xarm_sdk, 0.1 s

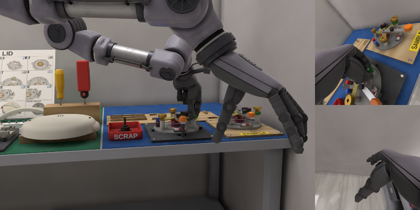R 623 -8 113, 0 0 -100, 100 0 0, 96, tips 15 -12 123, 26 105 124, 5 106 125, -16 106 122, -40 102 103. L 432 449 53, 0 1 -100, -6 -100 -1, 15, tips 15 -31 124, 22 -63 125, 5 -58 124, -12 -43 56, -28 -40 51. Base. Camera 627 -523 253, -30 94 -17, 95 30 -1
right.set_servo_cartesian([622.5, -7.9, 112.9, 180.0, 0.0, 90.0])
right.set_gripper_position(850)
right.move_thumb(15.0, -12.0, 123.1)
right.move_index(25.9, 105.4, 124.4)
right.move_middle(5.0, 106.3, 125.3)
right.move_ring(-16.1, 106.2, 121.7)
right.move_little(-39.7, 102.0, 103.2)
left.set_servo_cartesian([432.0, 449.0, 53.3, -179.7, 0.0, -3.6])
left.set_gripper_position(133)
left.move_thumb(15.1, -30.6, 124.3)
left.move_index(21.9, -62.9, 124.9)
left.move_middle(5.0, -58.3, 124.0)
left.move_ring(-11.8, -43.2, 55.8)
left.move_little(-27.7, -40.1, 50.8)
base.move(0.0, 0.0, 0.0)

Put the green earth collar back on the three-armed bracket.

right.set_servo_cartesian([622.4, -8.3, 113.0, 180.0, 0.0, 90.0])
left.set_servo_cartesian([431.5, 448.1, 51.4, -179.8, 0.0, -3.6])
left.set_gripper_position(143)
left.move_thumb(15.2, -30.4, 124.0)
left.move_index(21.9, -63.9, 124.8)
left.move_middle(5.0, -59.3, 124.1)
left.move_ring(-11.7, -43.3, 55.8)
left.move_little(-27.4, -39.7, 51.0)
